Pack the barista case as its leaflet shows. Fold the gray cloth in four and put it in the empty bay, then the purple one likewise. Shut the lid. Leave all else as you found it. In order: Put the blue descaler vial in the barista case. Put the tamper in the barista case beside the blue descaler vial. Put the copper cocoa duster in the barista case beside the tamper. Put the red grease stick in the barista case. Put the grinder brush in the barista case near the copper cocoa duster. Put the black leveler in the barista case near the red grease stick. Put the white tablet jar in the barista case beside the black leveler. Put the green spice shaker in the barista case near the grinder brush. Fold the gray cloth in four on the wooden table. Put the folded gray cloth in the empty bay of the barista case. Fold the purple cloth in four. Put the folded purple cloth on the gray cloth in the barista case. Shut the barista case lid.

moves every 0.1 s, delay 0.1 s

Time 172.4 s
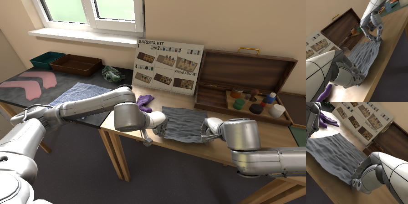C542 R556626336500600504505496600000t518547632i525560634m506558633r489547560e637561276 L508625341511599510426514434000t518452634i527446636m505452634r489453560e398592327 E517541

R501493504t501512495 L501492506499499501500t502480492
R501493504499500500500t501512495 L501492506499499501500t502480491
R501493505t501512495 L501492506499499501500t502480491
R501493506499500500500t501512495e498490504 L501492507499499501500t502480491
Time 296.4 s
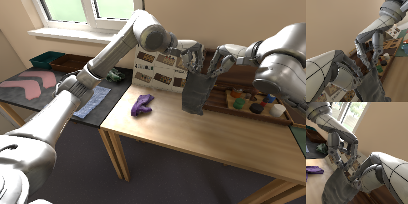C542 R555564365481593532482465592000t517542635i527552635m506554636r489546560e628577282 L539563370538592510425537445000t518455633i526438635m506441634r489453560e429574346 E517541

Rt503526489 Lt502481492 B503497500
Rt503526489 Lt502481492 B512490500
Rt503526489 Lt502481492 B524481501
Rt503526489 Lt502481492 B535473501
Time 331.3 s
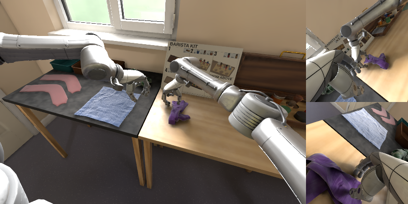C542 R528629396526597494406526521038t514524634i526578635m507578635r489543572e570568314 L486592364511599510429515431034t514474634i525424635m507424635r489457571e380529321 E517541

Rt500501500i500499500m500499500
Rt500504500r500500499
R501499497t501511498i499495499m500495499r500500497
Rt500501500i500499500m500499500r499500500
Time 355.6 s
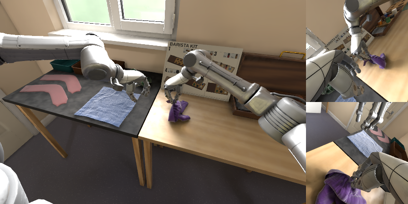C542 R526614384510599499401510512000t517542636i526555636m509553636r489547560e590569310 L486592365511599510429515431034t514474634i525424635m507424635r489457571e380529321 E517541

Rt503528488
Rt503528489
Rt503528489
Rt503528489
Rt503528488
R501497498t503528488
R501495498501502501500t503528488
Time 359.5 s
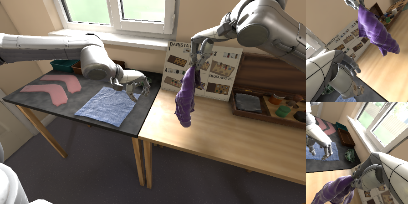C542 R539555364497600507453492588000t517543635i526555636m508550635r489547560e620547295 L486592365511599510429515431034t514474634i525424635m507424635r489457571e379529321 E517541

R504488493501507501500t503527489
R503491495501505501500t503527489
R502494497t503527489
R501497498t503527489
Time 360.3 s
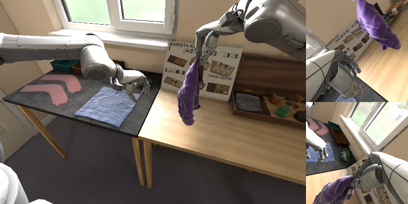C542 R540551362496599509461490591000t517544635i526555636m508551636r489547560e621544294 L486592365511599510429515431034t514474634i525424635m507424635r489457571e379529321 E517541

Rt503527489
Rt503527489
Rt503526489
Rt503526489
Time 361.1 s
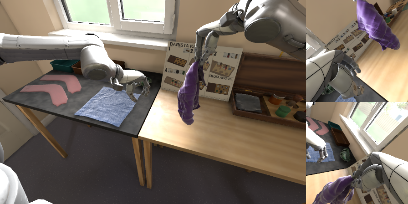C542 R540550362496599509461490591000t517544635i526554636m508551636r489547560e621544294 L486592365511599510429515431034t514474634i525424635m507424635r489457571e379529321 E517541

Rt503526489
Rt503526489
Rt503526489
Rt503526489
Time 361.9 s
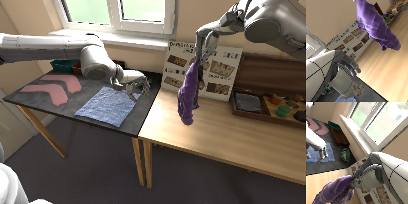C542 R540551362496599509461490591000t517544635i526554636m508551636r489547560e621544294 L486592365511599510429515431034t514474634i525424635m507424635r489457571e379529321 E517541

Rt503526489
Rt503526489
Rt503526489
Rt503526489
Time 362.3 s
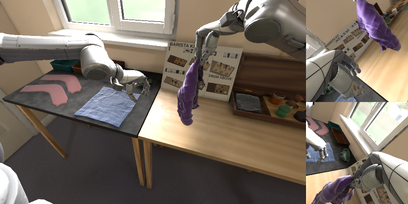C542 R540551362496599509461490591000t517544635i526554636m508551636r489547560e621544294 L486592365511599510429515431034t514474634i525424635m507424635r489457571e379529321 E517541

R501499498500499500500t503526489 L501498499499499499500
R501499498500496500500t503526489 L501497499498499498500
R502498499500494500500t503526489 L502497500498499496500t500501500
R502498499500493500500t503526489 L502496500497498495500
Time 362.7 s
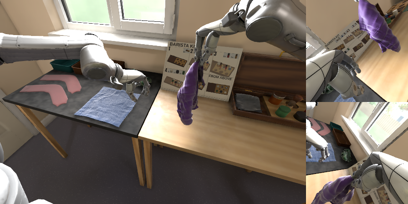C542 R540550362496600509457490590000t517544635i526554636m508551636r489547560e621544294 L486591365513599508430515430034t514474634i525424635m507424635r489457571e379529321 E517541

R502498498500492499500t503526489 L502495500495498494500
R502499498500490499500t503526489 L503494500494498493500
R502499498499489499500t503526489 L503495501494497492500m500499500
R502499498499488500500t503526489 L503494501493497491500
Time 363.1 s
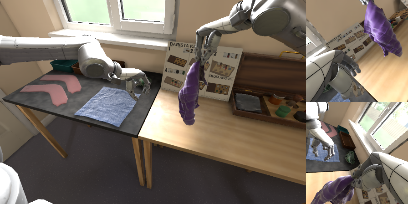C542 R541550362496600508446491584000t517544635i526554636m508551636r489547560e622544294 L487589365522598502434516427035t514475634i525424635m507424635r489457571e378530319 E517541

R502498498500488500500t503526489 L504494501493497490500
R503498498500488499500t503526489 L504494501493497489500e498503498
R503498498499488499500t503526489 L504494501492497489500t500501500i500499500e497504498
R502498498499488499500t503526489 L504493500492497490500
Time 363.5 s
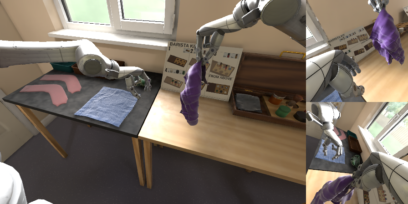C542 R541550362496600507432492573000t517544635i526554636m508551636r489547560e622545293 L489587366536593493440518422036t514475634i525424635m507423635r489457571e376531318 E517541

R502498499499488499500t503526489 L503494500493497490500
R502498499500489499500t503526489 L503494501493496490500
R502498498500489500500t503526489 L504494501492496490500m500499500
R502499497499488500500t503526489 L505494500492497489500
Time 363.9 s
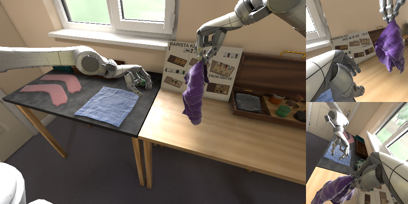C542 R542549362496600505420494560000t517544635i526554636m508552636r489547560e621545294 L491584366550585485446517417037t514476634i525423635m507423635r489457571e375534317 E517541

R502499498499488499500t503526489 L504494500493497489500
R502498499500488499500t503526489 L504494501493497490500
R502498498500488499500t503526489 L504495501492496490500
R503498498499488499500t503526489 L504495500492496490500
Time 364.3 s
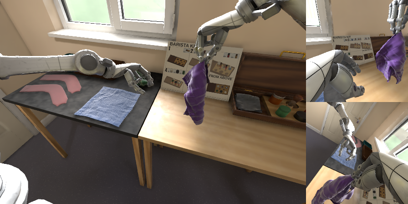C542 R543549361497600504411495545000t517544635i526554636m508552636r489547560e620545295 L493581367563575478452515413037t514476634i525423635m507422635r489457571e373538316 E517541

R502498498499488499500t503526489 L504494500493497489500e498524500
R502498498500488499500t503526489 L504495500493497489500e498528500
R502498499500489499500t503526489 L504495500492497490500t500501500i500499500e499529501
R502498499499489499500t503526489 L505494500492497490500
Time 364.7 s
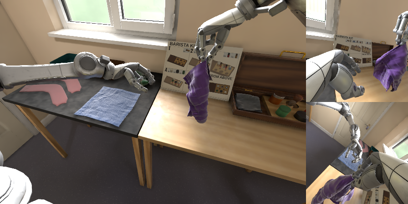C542 R543548361497600503404497528000t517544635i526554636m508552636r489547560e617544297 L495579367574562474459512410037t514476634i525423635m507422635r489457571e372546315 E517541

R502498498499488499500t503526489 L505495500493497489500e502529501
R502499498500488499500t503526489 L505495500493496489500e502531500
R502499498500488499500t503526489 L504495499492496490500m500499500e503530500
R502499498499488499500t503526489 L504495499493497491500e503525500
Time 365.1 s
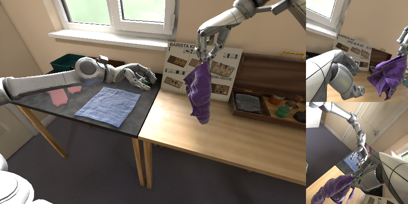C542 R544549361499600502401498511000t517544635i526554636m508551636r489547560e614543300 L497577368584547472465507407038t514476634i525422635m507422635r489457571e371557314 E517541

R502497498499489499500t503526489 L504495500494498491500e503520500
R502498497500490499500t503526489 L504496499494498492500e503519500
R502499498500491499500t503526489 L503497499495498493500e502518499
R502499498499492500500t503526489 L503497499496498495500e503516500
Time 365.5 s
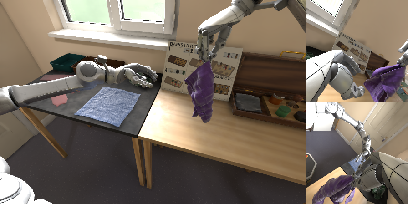C542 R545548361500600501400500495000t517544635i526554635m508551636r489547560e611542302 L498574368590533471468502405039t514477634i525422635m507421635r489457571e372565314 E517541

R501498498500494500500t503526489 L503497499497498496500
R501498498500496499500t503526489 L503498499498499497500
R501499498500498499500t503526489
R501499499t503526489
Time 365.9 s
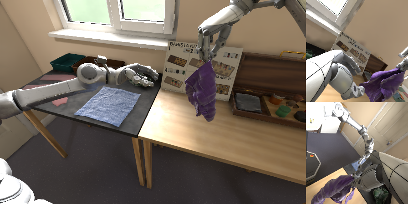C542 R545548360500600500401500487000t517544635i526554636m508551636r489547560e608541303 L499574368592527471470500405039t514477634i525422635m507421635r489457571e372570313 E517541

Rt503526489
Rt503526489
Rt503526489
Rt503526489
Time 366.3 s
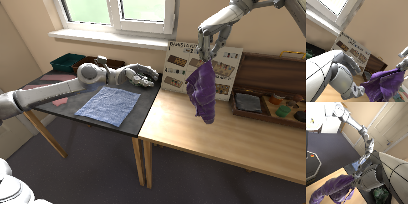C542 R545548361500600500401500487000t517544635i526554636m508551636r489547560e608541303 L499574368592527471470500405039t514477634i525422635m507421635r489457571e372570313 E517541

Rt503526489
Rt503526489
Rt503527489
Rt503526489
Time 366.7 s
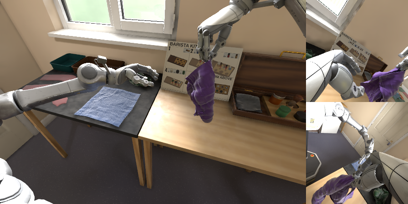C542 R545548361500600500401500487000t517544635i526554636m508551636r489547560e608541303 L499574368592527471470500405039t514477634i525422635m507421635r489457571e372570313 E517541

Rt503527489
Rt503527489
Rt503527489
Rt503527489
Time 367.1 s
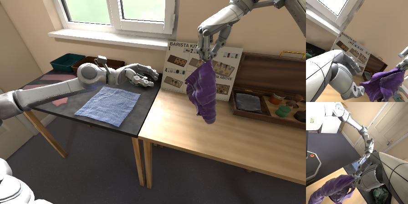C542 R545548361500600500401500487000t517543635i526554636m508551636r489547560e608541303 L499573368592527471470500405039t514477634i525422635m507421635r489457571e372570313 E517541

Rt503527489
Rt503527489
Rt503527489
Rt503527489
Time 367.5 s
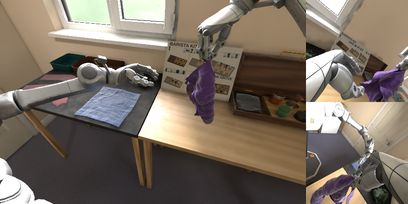C542 R545548361500600500401500487000t517544635i526554636m508551636r489547560e608541303 L499573368592527471470500405039t514477634i525422635m507421635r489457571e372570313 E517541

Rt503527489
Rt503527489
Rt503526489
Rt503526489
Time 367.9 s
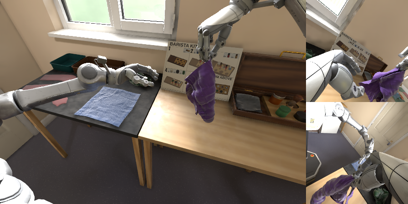C542 R545548361500600500401500487000t517544635i526554636m508551636r489547560e608541303 L499574368592527471470500405039t514477634i525422635m507421635r489457571e372570313 E517541

Rt503526489
Rt503527489
Rt503527489
Rt503526489
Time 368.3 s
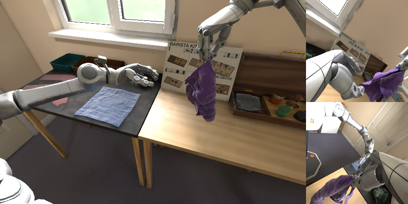C542 R545548361500600500401500487000t517544635i526554636m508551636r489547560e608541303 L499573368592527471470500405039t514477634i525422635m507421635r489457571e372570313 E517541

Rt503526489
Rt503526489
Rt503527489
Rt503527489
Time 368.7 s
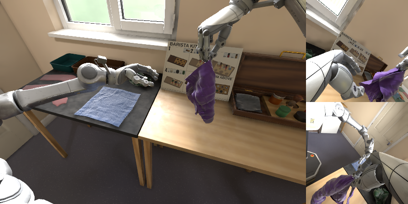C542 R545548361500600500401500487000t517544635i526554636m508551636r489547560e608541303 L499574368592527471470500405039t514477634i525422635m507421635r489457571e372570313 E517541

Rt503526489
Rt503526489
Rt503526489
Rt503527489
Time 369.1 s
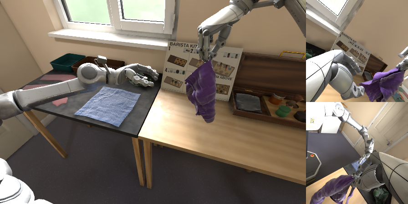C542 R545548361500600500401500487000t517544635i526554636m508551636r489547560e608541303 L499573368592527471470500405039t514477634i525422635m507421635r489457571e372570313 E517541

Rt503527489
Rt503526489
Rt503526489
Rt503526489
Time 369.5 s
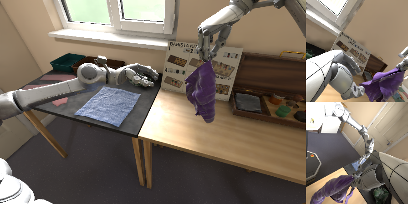C542 R545548361500600500401500487000t517544635i526554636m508551636r489547560e608541303 L499573368592527471470500405039t514477634i525422635m507421635r489457571e372570313 E517541

Rt503527489
Rt503527489
Rt503526489
Rt503526489
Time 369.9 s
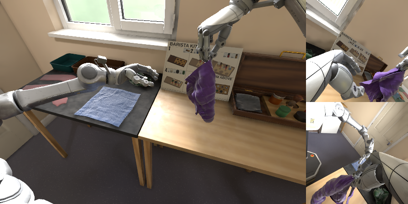C542 R545548361500600500401500487000t517544635i526554636m508551636r489547560e608541303 L499573368592527471470500405039t514477634i525422635m507421635r489457571e372570313 E517541

Rt503526489
Rt503527489
Rt503527489
Rt503526489
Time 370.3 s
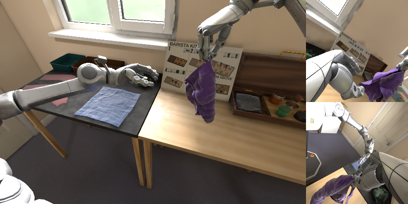C542 R545548361500600500401500487000t517544635i526554636m508551636r489547560e608541303 L499573368592527471470500405039t514477634i525422635m507421635r489457571e372570313 E517541

Rt503526489
Rt503526489
Rt503527489 L503497498
Rt503527489 L506495497500500502500m500501500
Rt503526489 L512492496501500504500i500501500
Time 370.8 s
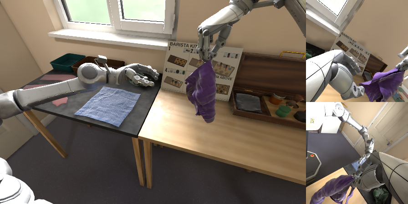C542 R545548361500600500401500487000t517544635i526554636m508551636r489547560e608541303 L500573368592527471470500405039t514477634i525422635m507421635r489457571e373570314 E517541

Rt503526489 L517488496502500505500t500499500
Rt503526489 L521486495503500507500t500498500m500501500
Rt503527489 L522485494503500508500t501491499i500503500m500504499r500500499
Rt503527489 L522485494502500508500t500498500i500502500m500502500r500500501
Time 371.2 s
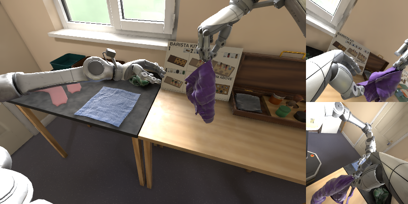C542 R545548361500600500401500487000t517544635i526554636m508551636r489547560e608541303 L507569367589535472470500405036t514475634i525423635m507423635r489457571e376556319 E517541

Rt503526489 L522485494502500508500t500496500i500502500m500503500r500499500
Rt503526489 L522484495503500508500t500502500i500500501m500500501r500500501
Rt503526489 L522484495503500508500t500498500i500501500m500501500
Rt503527489 L521487495502500507500t500501500
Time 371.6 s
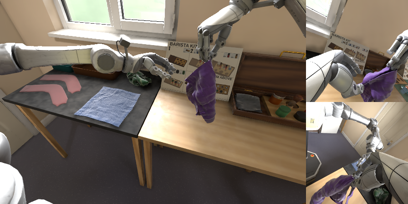C542 R545548361500600500401500487000t517544635i526554636m508551636r489547560e608541303 L516564365585546473470500405030t515472634i525425636m507425636r489456571e383537326 E517541

Rt503527489 L519492494502499506500e522479512
Rt503526489 L516496495e518486510
Rt503526489 L514499495501500502500t500501500e515493509
Rt503526489 L512503495
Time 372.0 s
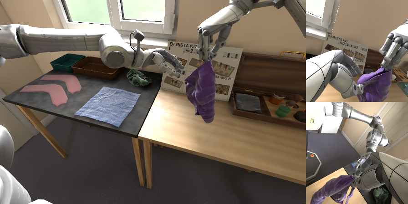C542 R545548361500600500401500487000t517544635i526554636m508551636r489547560e608541303 L523562364582551475471500404030t515472634i525426635m507426635r489457572e391528330 E517541

Rt503527489 L512504494
Rt503527489 L512506494
Rt503526489 L512506494500500501500
Rt503526489 L512507494
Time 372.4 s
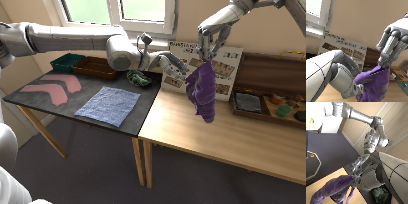C542 R545548361500600500401500487000t517544635i526554636m508551636r489547560e608541303 L528564362581552475470500404030t515472634i525426635m507426635r489457572e395527333 E517541

Rt503526489 L512506495
Rt503527489 L511505496
Rt503527489 L508504496
Rt503526489 L505502497
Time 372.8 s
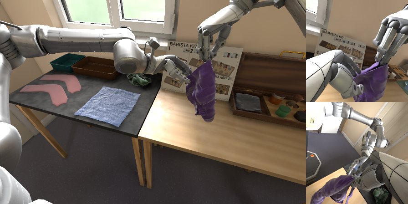C542 R545548361500600500401500487000t517544635i526554636m508551636r489547560e608541303 L532567361581553475470500405030t515472634i525426635m507426635r489457572e399529336 E517541

Rt503526489
Rt503526489
Rt503527489 L500499498
Rt503527489
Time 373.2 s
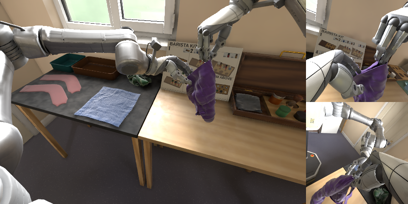C542 R545548361500600500401500487000t517544635i526554636m508551636r489547560e608541303 L533567361581553475470500404030t515472634i525426635m507426635r489457572e400530337 E517541

Rt503526489
Rt503526489
Rt503526489
Rt503527489
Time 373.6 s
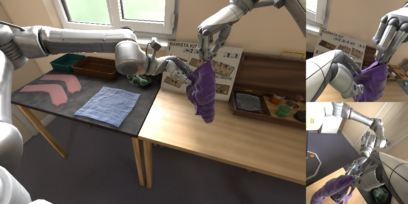C542 R545548361500600500401500487000t517544635i526554636m508551636r489547560e608541303 L533567361581553475470500404030t515472634i525426635m507426635r489457572e400530337 E517541

Rt503527489 Lm500501500
Rt503526489 Lt500499500
Rt503526489 Lt500493499i500503500m500503499r500500499
Rt503526489 Lt500499500i500502500m500502500r500500499
Rt503527489 Lt500496499m500502499
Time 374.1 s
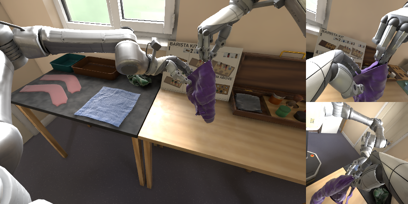C542 R545548361500600500401500487000t517544635i526554636m508551636r489547560e608541303 L533567361581553475470500404027t515471634i525427635m507427635r489457571e400530337 E517541

Rt503527489 Lt500502501m500499501r500500501
Rt503526489 Lt500497500i500502500m500501500r500499500
Rt503526489 Lt500502501i501500500m500499501r500500501
Rt503526489 Lt500501500i501500500
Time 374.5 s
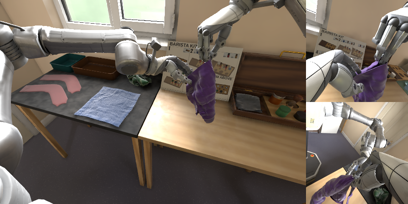C542 R545548361500600500401500487000t517544635i526554636m508551636r489547560e608541303 L533567361581553475470500404025t515469634i525428635m507428635r489456571e400530337 E517541

Rt503527489 Lt500492498i499503499m500504499r500500499
Rt503527489 Lt500499500i499500500m500501500r500500499
Rt503526489 Lt500499500i499500500m500501500
Rt503526489 Lt500494499i500503500m500504499r500500498
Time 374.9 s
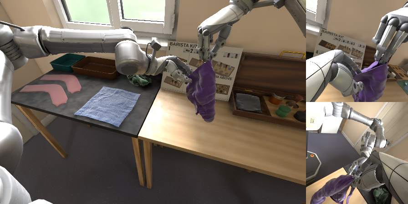C542 R545548361500600500401500487000t517544635i526554636m508551636r489547560e608541303 L533567361581553475470500404018t516465633i525430635m507431635r489456571e400530337 E517541

Rt503526489 Lt500500501i501501500m500502500r500500501
Rt503527489 Lt499502500i501499500m500500501r500500501
Rt503527489 Lt500494498i500503499m500503499r499500500
Rt503526489 Lt500500501i500501500m500502500r500500501
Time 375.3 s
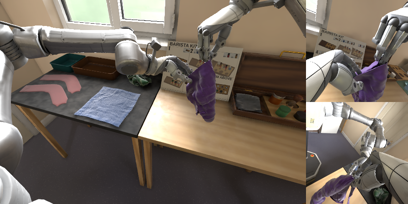C542 R545548361500600500401500487000t517544635i526554636m508551636r489547560e608541303 L533567361581553475470500404018t516465634i526431635m507432635r489457571e400530337 E517541

Rt503526489 L501499499t500500501i500503501m500502500
Rt503526489 Lr500500501
Rt503527489 Lt500497499i499500500m500501500
Rt503527489 Lt501491498i499502499m500504499r500500497
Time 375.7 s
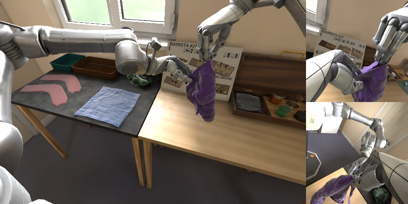C542 R545548361500600500401500487000t517544635i526554636m508551636r489547560e608541303 L533567361581553475470500404014t516464634i526433636m507434635r489457572e400530337 E517541

Rt503526489 Lt500499500i500503500m500502500r500500499
Rt503526489 Lt500498499i500503499m500501499
Rt503526489 Lt499504501i501499500m500499501r500500501
Rt503527489 Lt500501501i500501500m500501501r500500501
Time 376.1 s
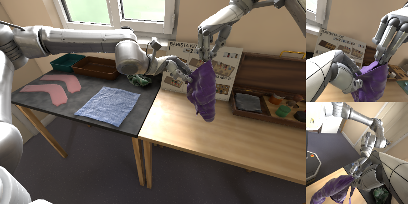C542 R545548361500600500401500487000t517544635i526554636m508551636r489547560e608541303 L533567361581553475470500404007t517460633i525436635m507437634r489457570e400530337 E517541

Rt503527489 Lt500500501i500502501m500502501
Rt503526489 Li500504501
Rt503526489 Lt500496499i500501500m500502499
Rt503526489 Lt500501500i500501500m500501500
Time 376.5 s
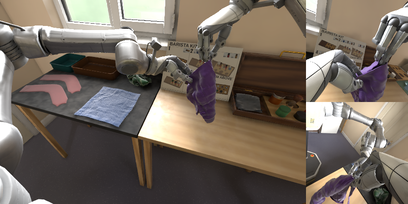C542 R545548361500600500401500487000t517544635i526554636m508551636r489547560e608541303 L533567361581553475470500404006t517460634i525438636m507438635r489457571e400530337 E517541

Rt503527489 Lt500498501i500504500m500504500
Rt503527489 L501500499t500498501i500505500m500505500
Rt503526489 Lt501496500i500506500m500505500
Rt503526489 Lt501494500i500506499m500505500
